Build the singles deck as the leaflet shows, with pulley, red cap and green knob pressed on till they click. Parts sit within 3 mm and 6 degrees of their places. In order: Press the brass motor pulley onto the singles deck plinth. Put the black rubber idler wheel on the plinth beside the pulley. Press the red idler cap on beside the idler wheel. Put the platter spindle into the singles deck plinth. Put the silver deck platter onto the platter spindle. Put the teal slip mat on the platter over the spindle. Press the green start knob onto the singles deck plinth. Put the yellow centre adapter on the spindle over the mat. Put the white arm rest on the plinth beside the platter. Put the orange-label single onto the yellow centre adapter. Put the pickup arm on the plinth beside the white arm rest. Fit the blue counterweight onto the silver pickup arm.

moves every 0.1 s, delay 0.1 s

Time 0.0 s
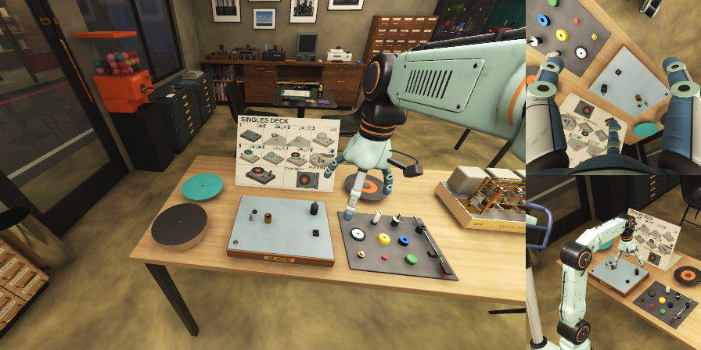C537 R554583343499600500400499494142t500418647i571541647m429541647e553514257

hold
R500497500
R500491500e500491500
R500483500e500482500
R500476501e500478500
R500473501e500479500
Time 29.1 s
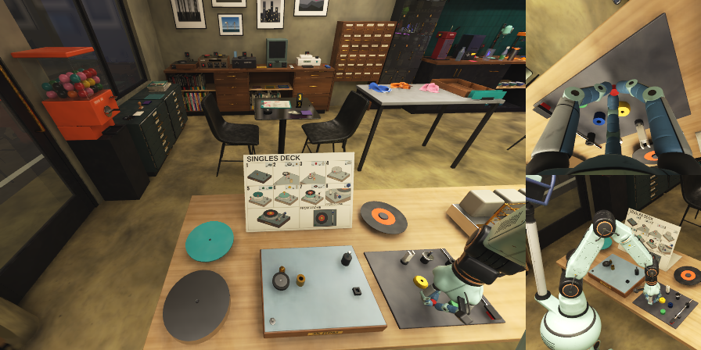C537 R617654312500600500451500587009t500489646i512506646m488506646e577523274

R456483505
R446489506
R441493507
R439494508t500505498i492497496m508496496
R438493508
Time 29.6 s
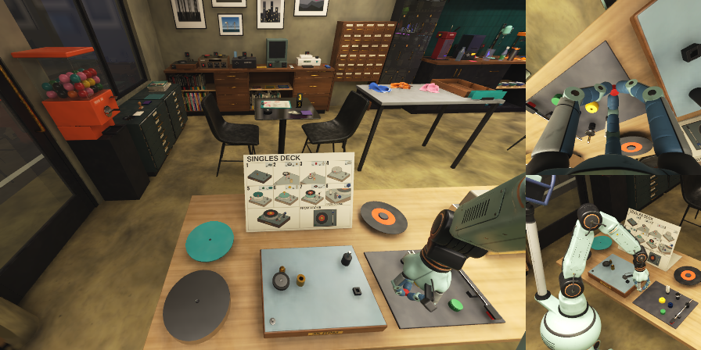C537 R591647315501600499451501587009t500489646i512506646m488506646e562517267

R437493507
R437494507
R438494507
R437494508
R438494508
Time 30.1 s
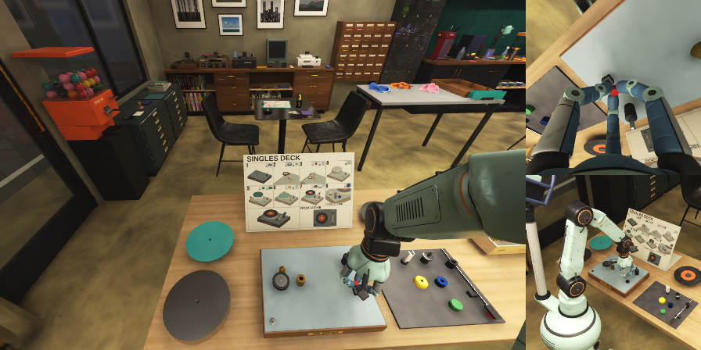C537 R557643318501600499451501587009t500489646i512506646m488506646e553515263

R438494507
R439494507i491498496m509497496
R439494507
R445498507
R456503506
